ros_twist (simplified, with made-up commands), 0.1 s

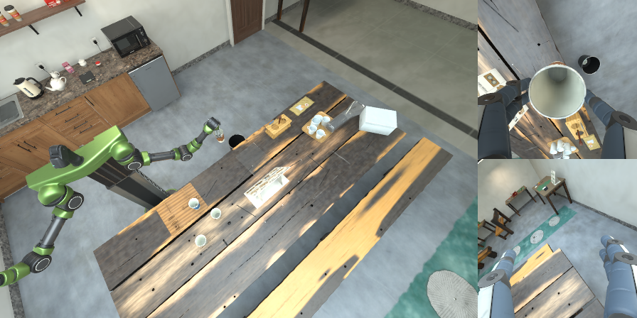R 579 -655 825, 84 -20 -51, -42 -83 -37, 126, tips 0 -75 146, 12 74 147, -12 74 147. L 131 865 460, 1 6 -100, -87 50 2, 73, tips 0 46 146, 12 -44 147, -12 -44 147. Base. Camera 1064 465 1850, -39 24 -89, 62 78 -6

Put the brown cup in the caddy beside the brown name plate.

right_twist: {linear: {x: 0.001, y: -0.017, z: -0.007}, angular: {x: 0.00, y: 0.00, z: 0.00}}
right_gripper: {position: 0.126}
right_thumb: {thumb_x: 0.000, thumb_y: 0.000, thumb_z: 0.000}
right_index: {index_x: 0.000, index_y: 0.000, index_z: 0.000}
right_middle: {middle_x: 0.000, middle_y: 0.000, middle_z: 0.000}
left_twist: {linear: {x: 0.001, y: -0.013, z: 0.009}, angular: {x: 0.00, y: 0.00, z: 0.00}}
left_gripper: {position: 0.070}
left_thumb: {thumb_x: 0.000, thumb_y: 0.000, thumb_z: 0.000}
left_index: {index_x: 0.000, index_y: 0.000, index_z: 0.000}
left_middle: {middle_x: 0.000, middle_y: 0.000, middle_z: 0.000}
cmd_vel: {linear: {x: 0.007, y: 0.065}, angular: {z: 0.06}}
